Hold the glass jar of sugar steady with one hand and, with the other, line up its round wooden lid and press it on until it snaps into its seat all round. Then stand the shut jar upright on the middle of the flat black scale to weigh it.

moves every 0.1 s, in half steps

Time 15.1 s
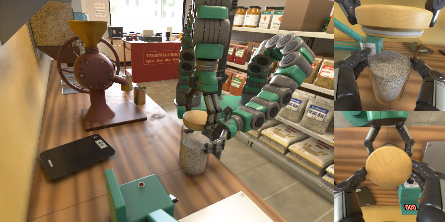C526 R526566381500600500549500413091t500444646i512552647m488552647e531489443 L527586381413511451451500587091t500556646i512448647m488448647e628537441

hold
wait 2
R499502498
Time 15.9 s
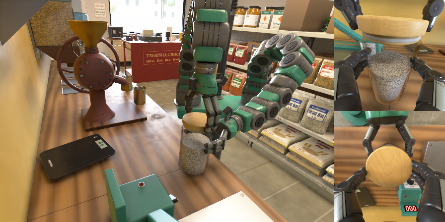C526 R526568380500600500549500413091t500444646i512552647m488552647e531490442 L527586381413511451451500587091t500556646i512448647m488448647e628537441

R500510500
R500510500
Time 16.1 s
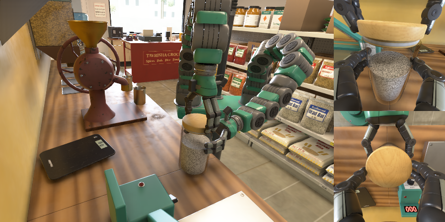C526 R526569380500600500549500413091t500444646i512552647m488552647e531490442 L527586381413511451451500587091t500556646i512448647m488448647e628537441

R500512500
R501512502
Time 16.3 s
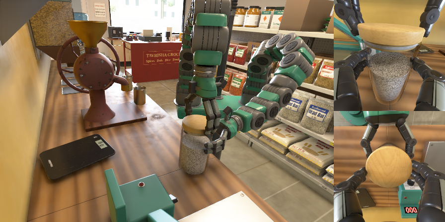C526 R526570380500600500549500413091t500444646i512552647m488552647e531491442 L527586381413511451451500587091t500556646i512448647m488448647e628537441

R499512503
R500512500
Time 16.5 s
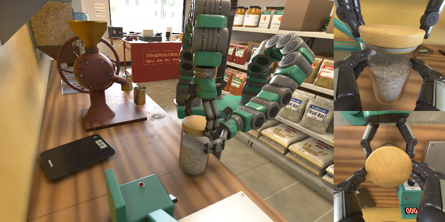C526 R526571380500600500549500413091t500444645i512552647m488552647e532491442 L527586381413511451451500587091t500556646i512448647m488448647e628537441

R500516500
R500516500
hold
R500512500
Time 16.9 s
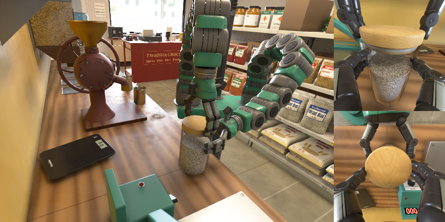C526 R526571380500600500549500413091t500443645i512551647m488551647e532491442 L527586381413511451451500587091t500556646i512448647m488448647e628537441

R500510500
R500508500
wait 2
R501506502t500520501i500484500m500484500
R501504502t500500501i500500501m500500501
Rt500499500i500501500m500501500
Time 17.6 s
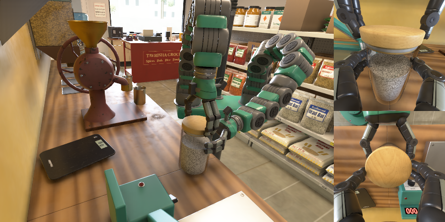C526 R526571380500600500549500413093t500442645i512552647m488552647e532491442 L527586381413511451451500587091t500556646i512448647m488448647e628537441

Rt500499500i500501500m500501500
Rt500499500i500501500m500501500
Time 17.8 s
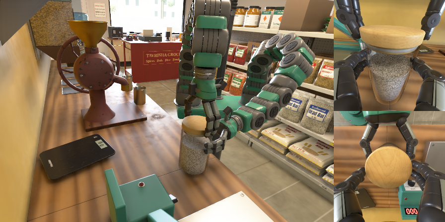C526 R526571380500600500549500413096t500441645i512554647m488554647e532491442 L527586381413511451451500587091t500556646i512448647m488448647e628537441

Rt500498500i500502500m500502500
Rt500494500i500508500m500508500
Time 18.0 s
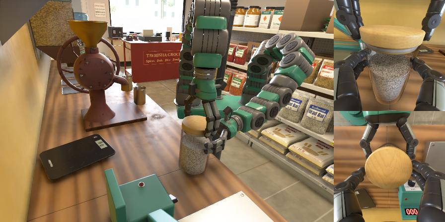C526 R526572380500600500549500413097t500440645i512554647m488554647e532491442 L527586381413511451451500587091t500556646i512448647m488448647e628537441

R498496501t500491500i500513500m500514500
R499478504t500490501i500517500m500517500
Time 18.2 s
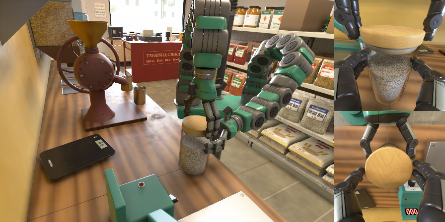C526 R526571380500600500549500413109t500435645i512561647m488561647e532491442 L527586381413511451451500587091t500556646i512448647m488448647e628537441

R500458513t500492501m500513500
R501430523t500495500
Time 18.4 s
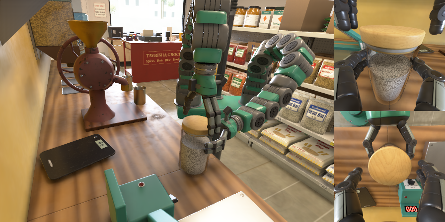C526 R526567382500600500549500413126t500428646i512572647m488573647e532489444 L527586381413511451451500587091t500556646i512448647m488448647e628537441

R499414534t500497500i500502500m500501500 L500498500
R486418555 L500482500
